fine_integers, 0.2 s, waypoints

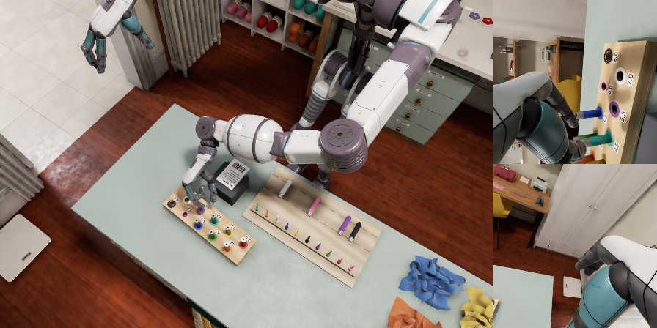R 750 -292 585, -1 0 -100, 98 -20 -1, 119, tips 21 -13 152, 30 130 154, 6 130 155. L 776 -5 126, 18 72 -67, -97 25 1, 12, tips 21 -36 153, 23 -81 155, 9 -54 93. Base. Camera 1027 414 1242, -35 -33 -87, -70 72 1
75015,-29225,58535,-24293,-19817,26,11900,2137,-1349,15194,2992,12958,15361,579,13026,15451,77634,-470,12564,-14620,19033,6607,1160,2137,-3563,15277,2299,-8128,15463,877,-5397,9281,0,0,0

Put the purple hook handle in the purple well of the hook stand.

74994,-29148,58603,-24309,-19822,39,11900,2126,-1344,15195,2996,12954,15362,572,13023,15453,73732,3335,13923,-14369,21054,6319,845,2124,-3743,15276,2296,-7917,15456,873,-5408,9270,1,-3,0
